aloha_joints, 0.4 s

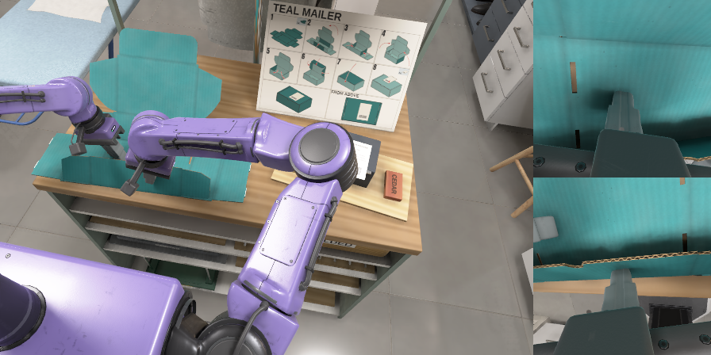R joints 111 20 69 110 -65 -64 102, 424 52 53, 13 28 -95, 6 -96 -28, 0. L joints 106 52 63 106 -53 -73 66, 490 168 15, 1 -27 -96, -2 -96 27, 0. Torso joints 663. Camera 13 -270 749, 56 6 -83, 18 -98 6
[1.858, 0.904, 1.103, 1.852, -0.918, -1.279, 1.158, 0.00, 1.935, 0.350, 1.207, 1.918, -1.132, -1.115, 1.776, 0.00, 0.663]

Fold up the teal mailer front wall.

[1.839, 0.896, 1.094, 1.838, -0.931, -1.269, 1.149, 0.00, 2.090, 0.295, 1.158, 2.089, -1.177, -1.168, 2.014, 0.00, 0.663]
